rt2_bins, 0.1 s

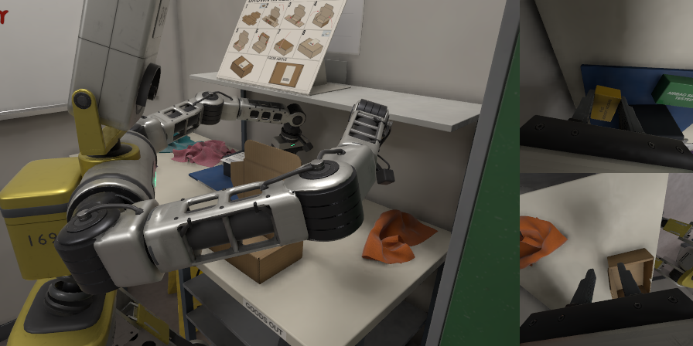R 478 -27 178, -15 20 -97, -87 -49 3, 40. L 532 512 60, -7 28 -96, -97 -25 0, 41. Base. Camera 155 -671 550, 22 90 -39, 97 -24 0

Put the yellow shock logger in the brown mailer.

0 128 128 128 128 128 128 162 123 117 130 128 129 110 176 128 128 128
